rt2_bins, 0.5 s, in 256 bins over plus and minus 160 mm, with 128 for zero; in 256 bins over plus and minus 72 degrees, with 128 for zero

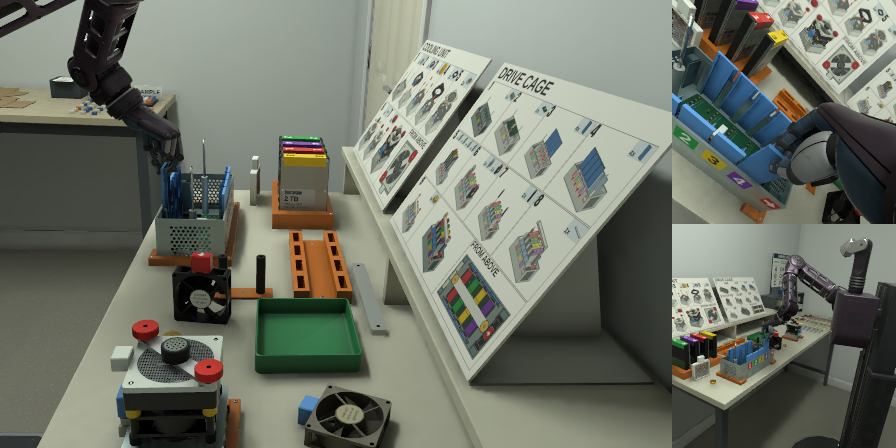R 421 -27 154, 2 -3 -100, 95 -31 3, 0, tips 13 33 104, 19 46 105, 6 45 105, -8 35 48, -18 35 44. Base. Camera 244 -1042 458, 43 82 -37, 89 -44 6

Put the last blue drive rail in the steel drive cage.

0 128 128 97 128 128 128 255 127 125 129 128 130 129 128 129 129 128 128 128 128 128 128 128 128 128
